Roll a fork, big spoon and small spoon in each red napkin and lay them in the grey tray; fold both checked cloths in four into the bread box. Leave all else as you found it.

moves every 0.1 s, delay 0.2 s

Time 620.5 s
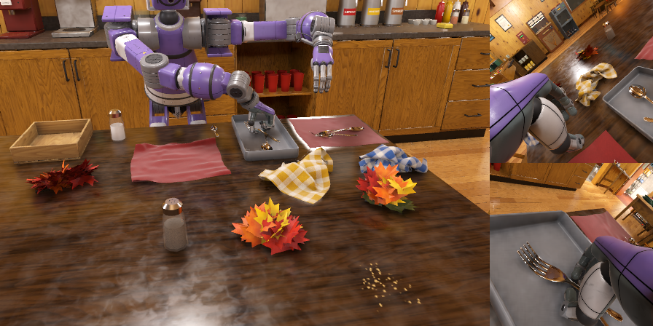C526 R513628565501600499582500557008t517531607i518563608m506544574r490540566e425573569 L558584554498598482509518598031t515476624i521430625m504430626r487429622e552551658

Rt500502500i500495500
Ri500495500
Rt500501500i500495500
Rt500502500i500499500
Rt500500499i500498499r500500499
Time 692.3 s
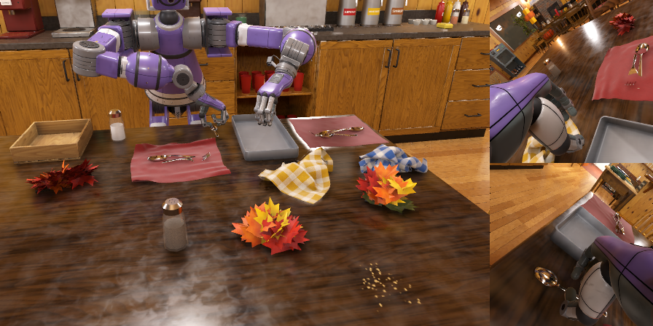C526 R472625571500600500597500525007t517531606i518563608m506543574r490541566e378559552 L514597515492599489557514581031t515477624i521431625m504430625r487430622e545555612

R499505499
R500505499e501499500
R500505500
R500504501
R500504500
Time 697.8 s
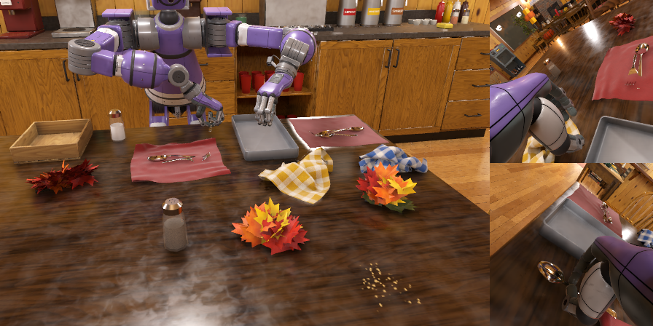C526 R469623566500600500599500510000t518536606i519552608m507544563r490543556e374558552 L514597515492599489557514581031t515477624i521431625m504430625r487430622e545555612

R493492484500515500500
R493494483500515500500
R493495482500515500500
R493498482500515500500
R493499482500515501500
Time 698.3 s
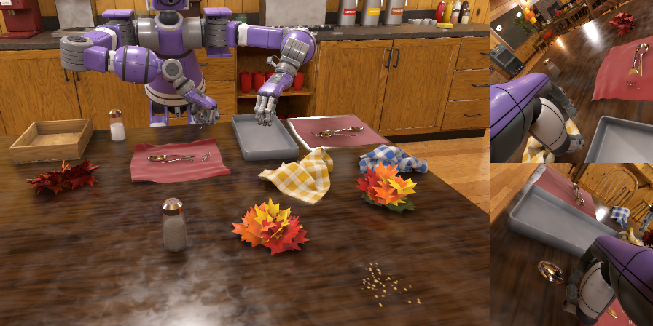C526 R466618558500600500598500482000t518536606i519552608m507544563r490543556e369556552 L514597515492599489557514581031t515477624i521431625m504430625r487430622e545555612

R493500482500515501500
R493500482499514500500
R493500481499515500500
R493500481500515500500
R494500481500515500500e499499500
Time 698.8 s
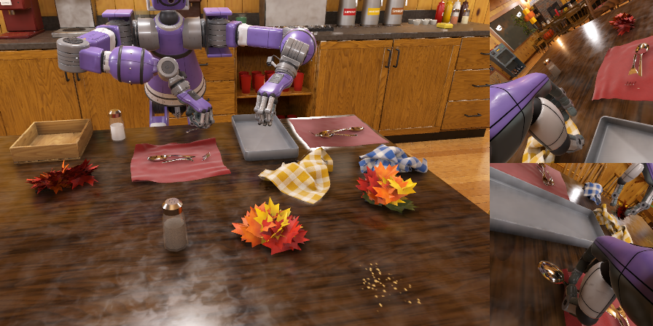C526 R462618548500600500590500457000t518536606i519552608m507544563r490543556e366557553 L514597515492599489557514581031t515477624i521431625m504430625r487430622e545555612

R493500481500515500500
R493500482499514500500
R493500482500515500500
R493500481500515500500
R493500482500515500500
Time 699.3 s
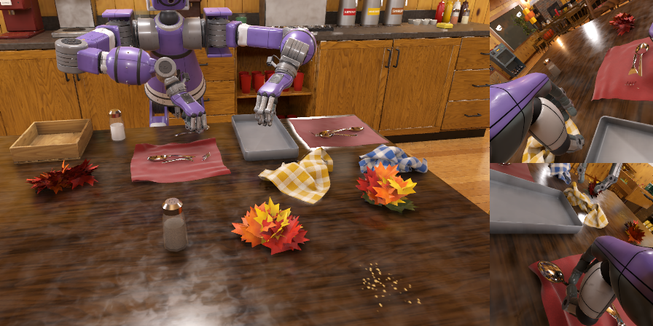C526 R458618538500600500575500434000t518536606i519552608m507544563r490543556e365558553 L514597515492599489557514581031t515477624i521431625m504430625r487430622e545555612

R493500482499514500500
R493500482500515501500e505497499
R493500481500515501500
R494500481499515500500
R493501481499515500500
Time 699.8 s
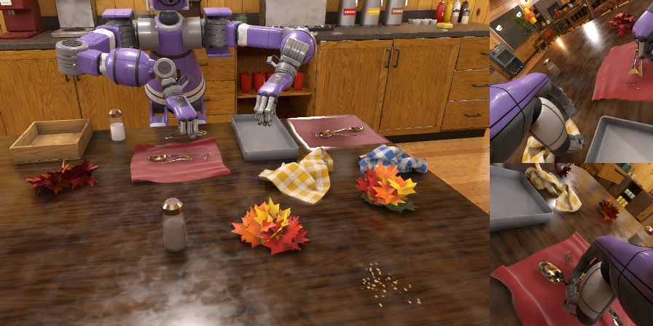C526 R454618528500600501554501416000t518536606i519552608m507544563r490543556e366558553 L514597515492599489557514581031t515477624i521431625m504430625r487430622e545555612

R493501483500514500500
R494502483500513500500
R496503484500511500500
R497505486500509500500
R497506488499507500500
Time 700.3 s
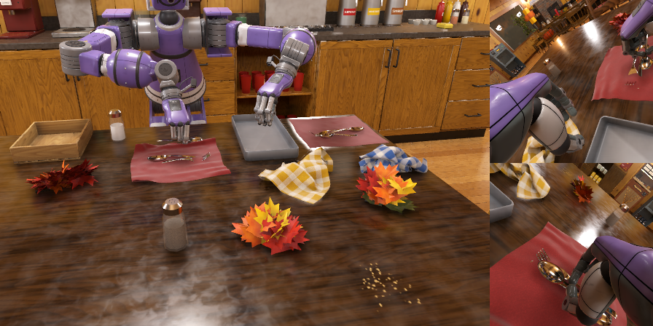C526 R451618519500600500530500405000t518536606i519552608m507544563r490543556e368559553 L514597515492599489557514581031t515477624i521431625m504430625r487430622e545555612

R498507491499505500500
R499507493500504500500
R500505495500503500500
R500502497
hold
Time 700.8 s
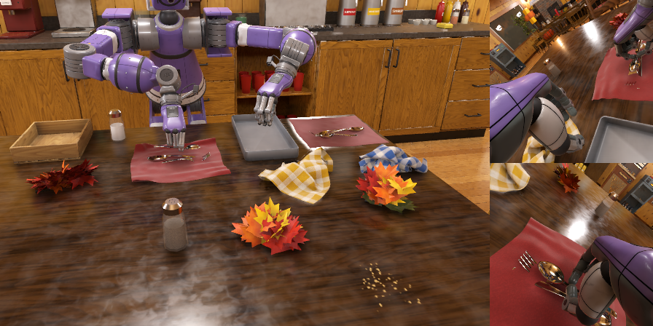C526 R449622513500600500518500402000t518536606i519552608m507544563r490543556e371562552 L514597515492599489557514581031t515477624i521431625m504430625r487430622e545555612

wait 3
R500501499
R500502500
R500503500
R500503500
R500503500e501499500
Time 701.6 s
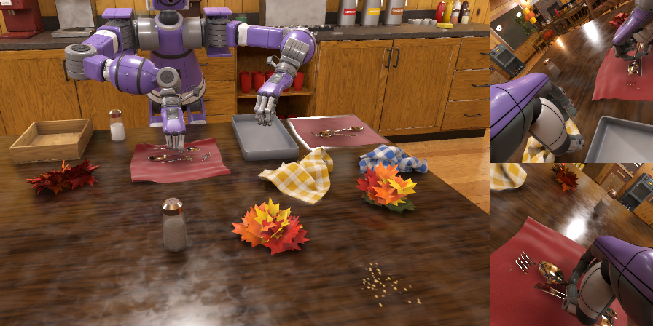C526 R449623512500600500517500401000t518536606i519552608m507544563r490543556e372562553 L514597515492599489557514581031t515477624i521431625m504430625r487430622e545555612

R501504501e501499500
R501504501e502500500
R500504501
R500504500
R500504500
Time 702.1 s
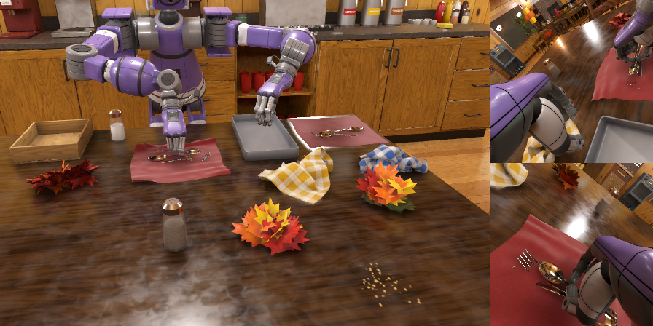C526 R450624512500600500517500401000t518536606i519552608m507544563r490543556e372562553 L514597516492599489557514581031t515477624i521431625m504430625r487430622e545555612

R501503500
R501502500
R500502500500500501500
hold
hold
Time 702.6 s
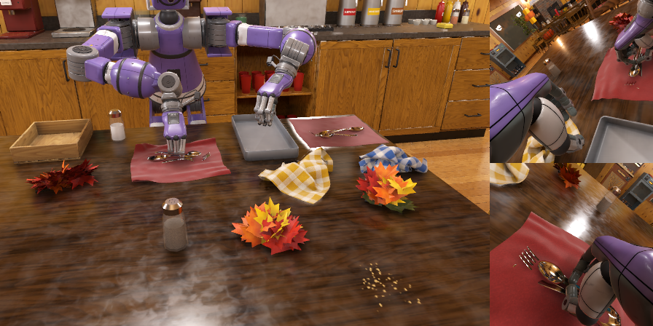C526 R450626512500600500517500401000t518536606i519552608m507544563r490543556e372563553 L514597515492599489557514581031t515477624i521431625m504430625r487430622e545554612

hold
Rt500503499i501497498
Rt500501500i500499500
Rt500499500i500501500
Rt500498500i499502500
Rt500497500i500503500
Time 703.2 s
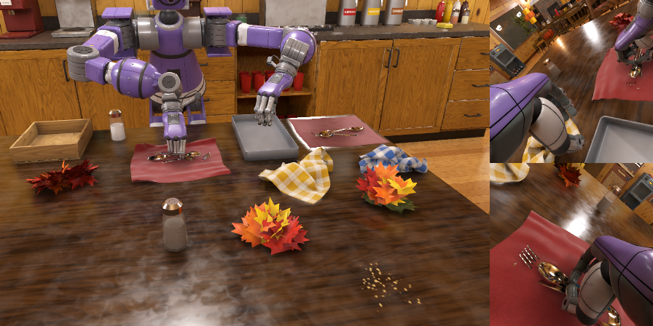C526 R450626512499600500517500401000t518536606i519552608m507544563r490543556e373563553 L514597515492599489557514581031t515477624i521431625m504430625r487430622e545554612

Rt500496500i499504500m500500501
Rt500495500i499508500m500498504r500498505
Rt500498500m500498507r500497506
Rt500500501m500500508r500498507
Rt500501500m500500506r500500505
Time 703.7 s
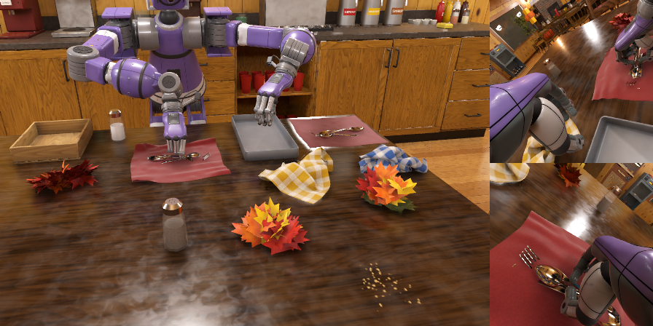C526 R450626512499600500517500401004t518532606i518557608m507544564r490542557e373563553 L514597515492599489557514581031t515477624i521431625m504430625r487430622e545554612

Rt500501500m500501504r500500504
hold
hold
Rm499500501
hold
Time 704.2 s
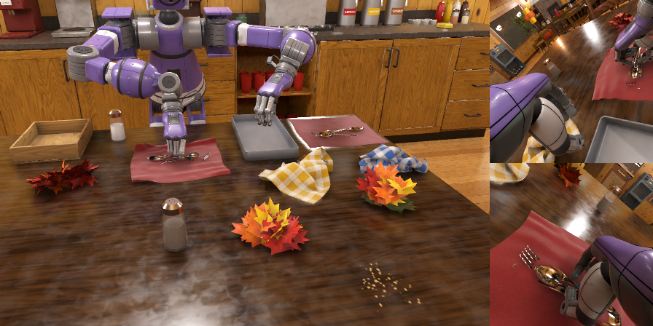C526 R450626512499600500517500401005t518532606i518562608m506543574r490540566e373563553 L514597515492599489557514581031t515477624i521431625m504430625r487430622e545554612

Rm500500501
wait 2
R500498501 L499501499500499500500
R500496501 L497501498500498500500
R500493500 L495502497501496499500
R500491499 L492502496501495499500
R500488500 L490503495501493499500
R500486500 L488504494501492499500
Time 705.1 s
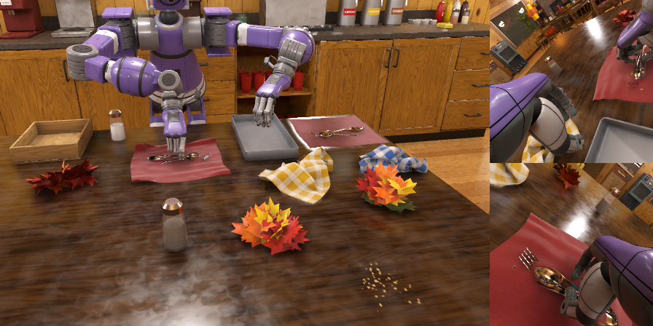C526 R450624512499600500517500401005t518532606i518562608m507543574r490540566e372563553 L513598515493599489554513583031t515477624i521431625m504430625r487430622e545554611

R497486497 L486505492501491499500
R494487493t500497500i500503500 L484505492502490499500
R489489489500499500500t499492500i499508500 L480507491502489499500
R485490485t499488501i498513500e486491501 L477508489502487500500
R482491482500499500500t498485502i498514501 L474508488502486500500e488495480
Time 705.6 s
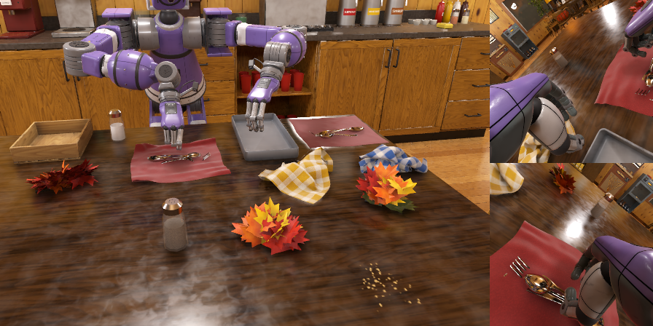C526 R448617511499600500517500402008t518531606i518563608m507543574r490540566e371560552 L506600511496600491540509591031t515477624i521431625m504430625r487430622e543553607

R480492480500499500500 L474508488502485499500
R479492479 L472509488502485499500
R479492480500498500500 L473509488503485500500
R479492479i500501500 L473510488503485500500
R479492479 L473510488502485499500
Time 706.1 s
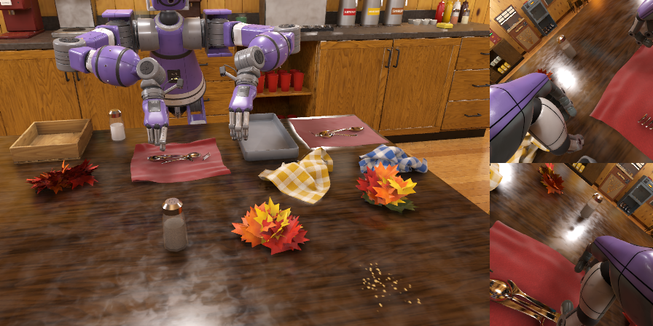C526 R438613501499600500519500402031t516515608i516579609m507543574r490540566e364556553 L492605505499600495516505599031t515477624i521431625m504430625r487430622e536552597

R480493481500499500500e489494503 L475508489502487499500
R484494485 L480506491502489500500
R489495489499499500500 L485505494501492500500
R493497493 L490504496501495500500
R497498497 L496502498500497500500
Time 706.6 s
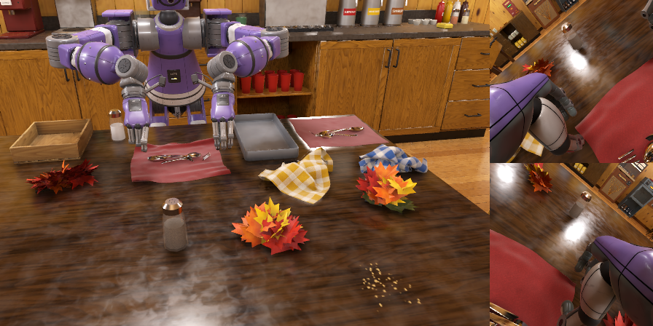C526 R428609491499600500521500402032t515514608i516579609m507543574r490540566e358554554 L479609500500600499492501600031t515477624i521431625m504430625r487430622e525553585

L499500499500499500500
R500500500
hold
hold
Rt501498503i500503505m499500504r500500501
Rt503491511i501511513m499503520r500498513
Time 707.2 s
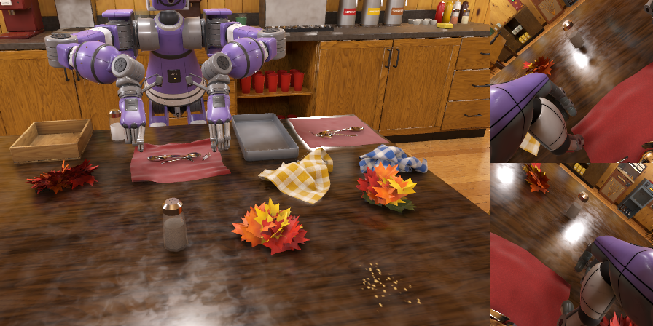C526 R427609490499600499522499402032t515514608i516579609m507543574r490540566e357554555 L478610499500600500488500599031t515477624i521431625m504430625r487430622e522554583

Rt500483515i502520515m498524542r498510539
Rt499478511i504519510m498555545r497546554
Rt498483504i505513502m499553529r496564541
Rt500492500m500538508r499555515
Rt499496499m500517499
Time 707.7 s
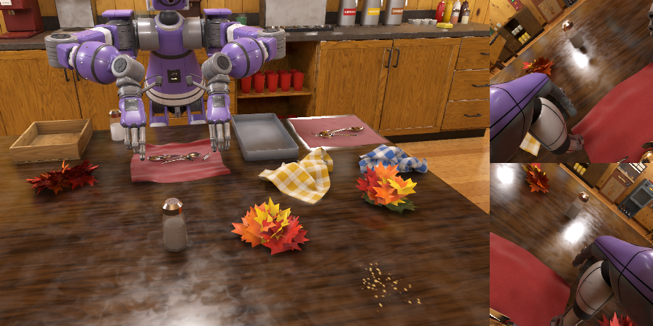C526 R427609490499600499522499402082t516494624i518602625m504579623r487564617e357554555 L478610499500600500488500599031t515477624i521431625m504430625r487430622e522553583

Rr501510498
Ri500501500m500504500
hold
hold
hold
R500501499t500509502i500497501m500496500r500497500 L500501500
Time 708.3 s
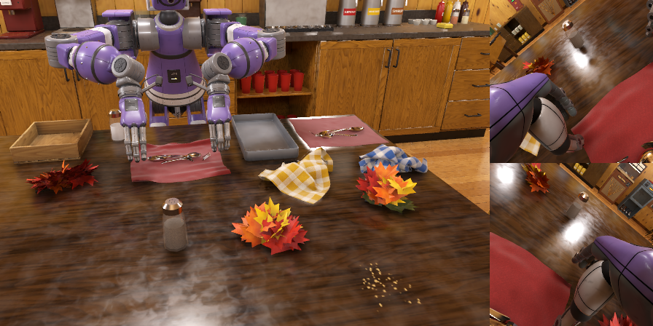C526 R427609490499600499522499402096t515488623i521606624m504607625r488607622e357554555 L478610499500600500488500599031t515477624i521431625m504430625r487430622e522553583

Rt500514502i500491502m500491500r500491500
R500502498t500516501i500489501m500488500r500488500 L501503499
R499503497t500512500i500488500m500488500r500489500 L501503498
R499505497t500510500i500490500m500488500r500488500 L501504498
R499505497t500512500i500489500m500488500r500488500 L500504497e498498499
R499505496t500513500i500489500m500488500r500488500 L501505497
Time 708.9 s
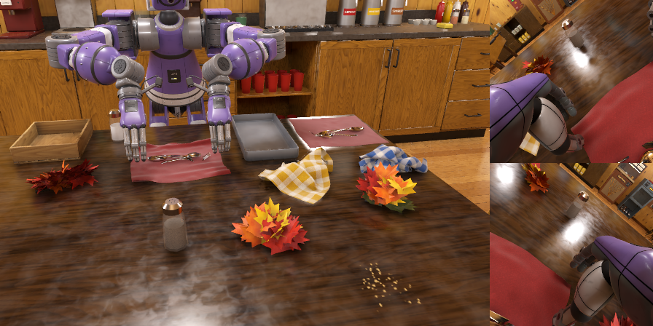C526 R427609489499600499522499402075t515504625i521594626m504594625r488595622e358555555 L478611499500600500488500599031t515477624i521431625m504430625r487430622e522554583

R499505496500500499500t500511500i500490500m500488500r500488500 L501504497
R499506496t500509500i500489500m500488500r500488500 L501506498
R499505496t500499500i500499500m500499500r500495500 L501504498
R499505496t501504499i500496499m500499499r500495500 L502504498
R499505496t500502500i500495500m500496500 L502505498
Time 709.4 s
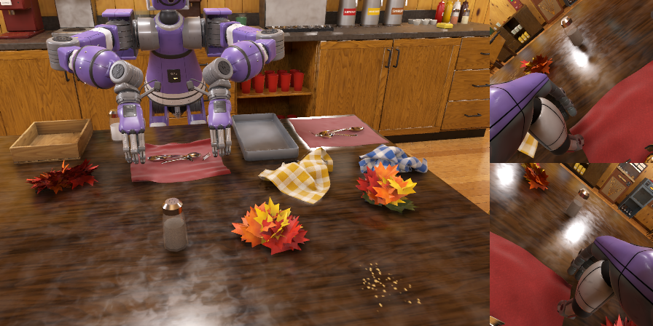C526 R426612487500600499522499402041t515520625i521577626m504575625r488576622e358556555 L478613497500600500488500599031t515477624i521431625m504430625r487430622e521554582

R499505496t500503500i500496500m500497500 L501505498
R499505496t500506499i500496500m500497500 L501505498
R499505496t500501500m500498500 L501505497
R499506497t500503500i500497500 L501505497
R499506496t500498500i500499500 L501504497
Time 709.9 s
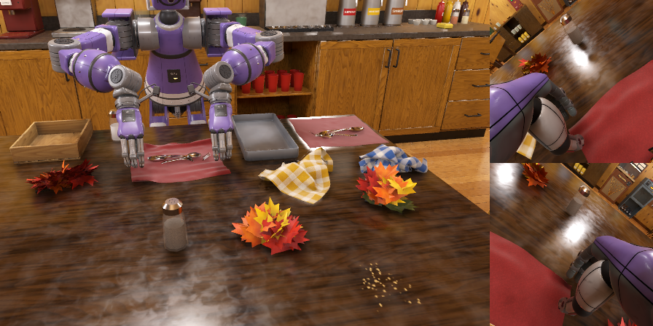C526 R426615485500600499522499402033t515524624i521572626m504572625r488571622e360558554 L479615496500600500488500599031t515477624i521431625m504430625r487430622e520556582

R499505496 L501504498
R499504496t500498500 L501505498
R499505496500499500500 L501505498
R499506496 L501505498
R499506497 L501506498
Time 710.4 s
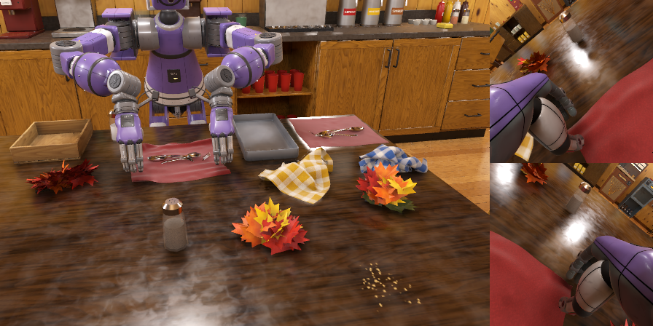C526 R425618483500600499522499402030t515524624i521569625m504570625r488571622e361559554 L480618495500600500488500599031t515477624i521431625m504430625r487430622e519557581

R499507498 L501507498
R499509498 L501508498
R500509499 L501509499
R500509499 L500509500
R500507499 L500507500
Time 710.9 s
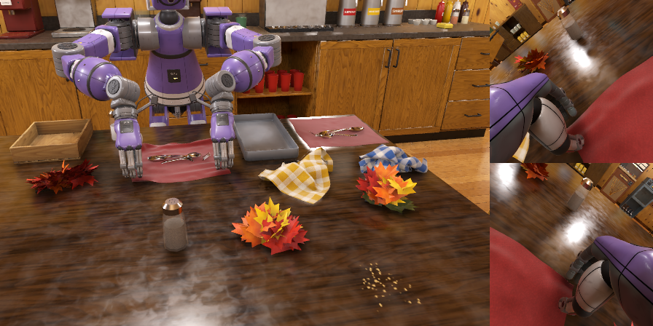C526 R425621482500600500523499403031t515524624i521569625m504570625r488571622e362561554 L480621494500600500488500599031t515477624i521431625m504430625r487430622e518559581

R500504500 L500504500
R500502500 L500502500
hold
hold
hold
